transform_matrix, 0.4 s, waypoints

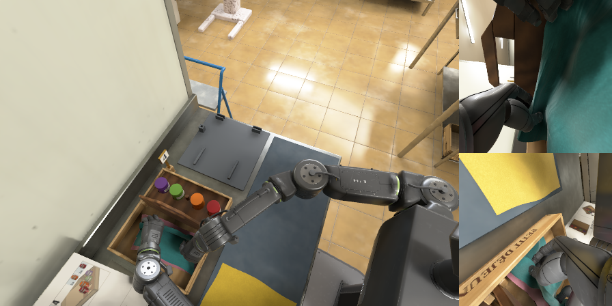R 593 178 43, 52 -29 -80, -3 93 -36, 0, tips 14 39 101, 17 50 105, 3 47 105, -11 43 102, -23 45 92. L 757 202 39, 68 -12 -72, -14 95 -28, 0, tips 14 -39 102, 18 -49 105, 3 -48 104, -10 -45 102, -23 -46 92. Base. Camera 391 239 857, 29 -44 -85, -86 -51 -3
right matrix: -0.856 -0.030 0.517 0.593 -0.210 0.932 -0.294 0.178 -0.473 -0.361 -0.804 0.043; gripper: 0.000; thumb: 0.014 0.039 0.101; index: 0.017 0.050 0.105; middle: 0.003 0.047 0.105; ring: -0.011 0.043 0.102; little: -0.023 0.045 0.092
left matrix: -0.717 -0.136 0.684 0.757 -0.293 0.949 -0.118 0.202 -0.633 -0.285 -0.720 0.039; gripper: 0.000; thumb: 0.014 -0.039 0.102; index: 0.018 -0.049 0.105; middle: 0.003 -0.048 0.104; ring: -0.010 -0.045 0.102; little: -0.023 -0.046 0.092
base: 0.000 0.000 0.000

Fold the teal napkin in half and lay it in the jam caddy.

right matrix: -0.856 -0.030 0.517 0.592 -0.210 0.932 -0.295 0.178 -0.473 -0.361 -0.804 0.043; gripper: 0.015; thumb: 0.013 0.025 0.105; index: 0.018 0.052 0.105; middle: 0.003 0.052 0.105; ring: -0.011 0.053 0.102; little: -0.023 0.055 0.092
left matrix: -0.716 -0.136 0.684 0.757 -0.293 0.949 -0.117 0.202 -0.633 -0.285 -0.720 0.039; gripper: 0.015; thumb: 0.012 -0.025 0.105; index: 0.018 -0.052 0.105; middle: 0.003 -0.053 0.105; ring: -0.010 -0.053 0.102; little: -0.023 -0.055 0.092
